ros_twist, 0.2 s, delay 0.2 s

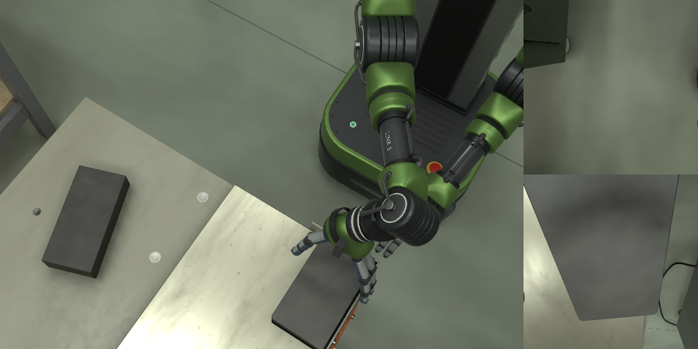R 723 75 803, 34 1 -94, 1 100 1, 126, tips 0 -75 146, 12 74 147, -12 74 147. L 443 128 451, 15 -13 -98, -99 -3 -15, 126, tips 0 75 145, 12 -74 147, -12 -74 147. Camera 1055 152 1961, -33 -23 -91, -54 84 -1

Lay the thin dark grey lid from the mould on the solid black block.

right_twist: {linear: {x: 0.016, y: 0.002, z: -0.066}, angular: {x: 0.00, y: 0.00, z: 0.00}}
right_gripper: {position: 0.110}
right_thumb: {thumb_x: 0.000, thumb_y: 0.053, thumb_z: 0.011}
right_index: {index_x: 0.000, index_y: -0.039, index_z: 0.011}
right_middle: {middle_x: 0.000, middle_y: -0.039, middle_z: 0.011}
left_twist: {linear: {x: 0.000, y: 0.000, z: 0.000}, angular: {x: 0.00, y: 0.00, z: 0.00}}
left_gripper: {position: 0.126}
left_thumb: {thumb_x: 0.000, thumb_y: 0.000, thumb_z: 0.000}
left_index: {index_x: 0.000, index_y: 0.000, index_z: 0.000}
left_middle: {middle_x: 0.000, middle_y: 0.000, middle_z: 0.000}
